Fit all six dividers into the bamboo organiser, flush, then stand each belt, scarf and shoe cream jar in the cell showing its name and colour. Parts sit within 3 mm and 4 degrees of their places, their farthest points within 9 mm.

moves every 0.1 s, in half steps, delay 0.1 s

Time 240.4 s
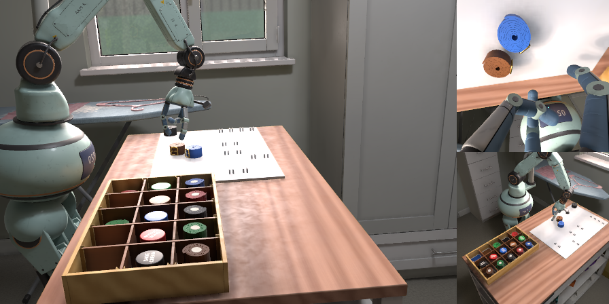C517 R448592609470594480458469414056t500528603i560535647m492505647e423461599

R491510580
R492516559
R497518535
R498518517
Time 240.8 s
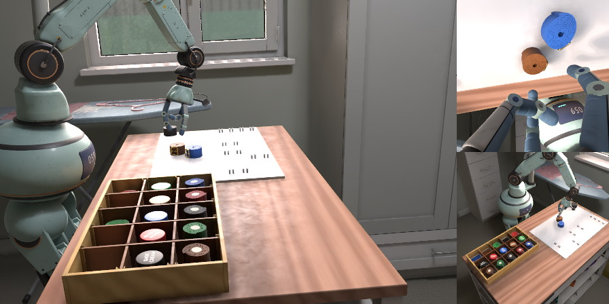C517 R446594627470593480458468415056t500528603i560535647m492505647e423465609

R499512506
R501506502
hold
hold
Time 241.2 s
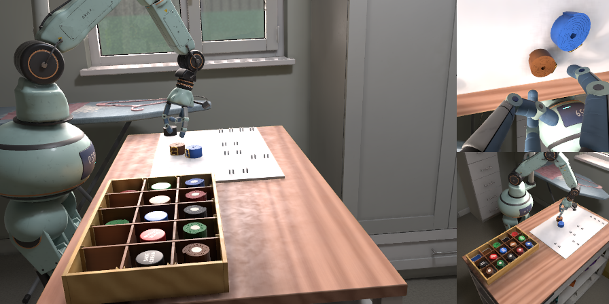C517 R446597629470593481458469415056t500528603i560535647m492505647e424467611

hold
hold
R500506500
R500514500
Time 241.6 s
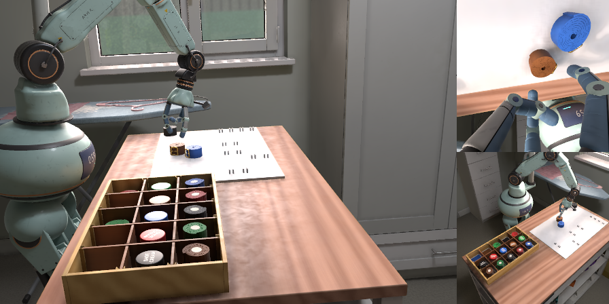C517 R446597629470594481458469415056t500528603i560535647m492505647e424467610

R500524500
R500532500
R500538500
R499538498
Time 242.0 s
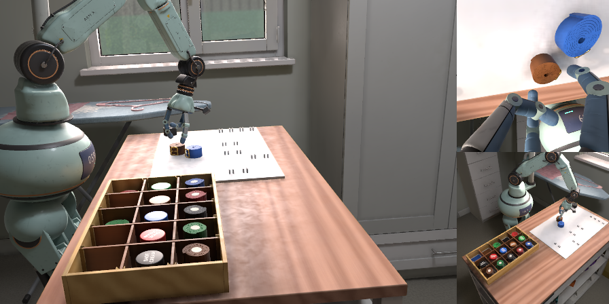C517 R446603629470593481458469415056t500528603i560535647m492505647e426471612

R499530498
R500518500
hold
hold
